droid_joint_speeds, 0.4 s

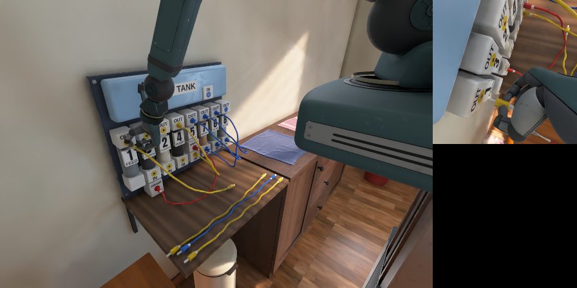R joints -26 53 102 0 140, 605 280 257, 51 68 -52, -3 -59 -81, 1, tips 18 35 106, 18 58 108, 7 45 63. Torso joints 920. Camera 13 476 550, 64 -62 -45, -70 -71 -2

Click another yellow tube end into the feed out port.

[0.01, 0.03, -0.07, 0.01, 0.04, 1.00, 0.000, 0.000, 0.000, 0.000, 0.000, 0.000, 0.000, 0.000, 0.000, 0.000]
